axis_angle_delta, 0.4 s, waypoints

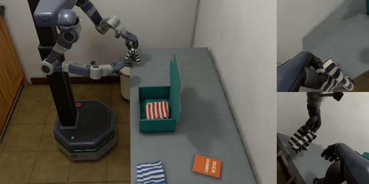R 359 -141 902, 49 37 -79, 63 47 61, 61, tips 15 9 124, 21 85 125, 4 85 125, -13 86 122, -27 88 110. L 412 30 927, 1 -1 -100, -100 2 -1, 0, tips 16 -41 123, 22 -56 125, 4 -55 125, -13 -51 122, -28 -52 109. Base. Camera 399 -1558 2044, 3 72 -69, 100 -4 0

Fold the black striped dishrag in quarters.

right gripper: 6.2; thumb: 0.0 0.0 0.0; index: 0.0 0.0 0.0; middle: 0.0 0.0 0.0; ring: 0.0 0.0 0.0; little: 0.0 0.0 0.0
left position: -2.0 0.1 -0.3; rotation: 0.68 0.73 -0.04 0.2; thumb: 0.0 -1.0 -0.4; index: -0.1 0.8 -0.3; middle: 0.0 0.4 -0.2; ring: 0.0 -0.1 0.0; little: 0.0 0.0 0.0
base: 0.0 0.0 0.0
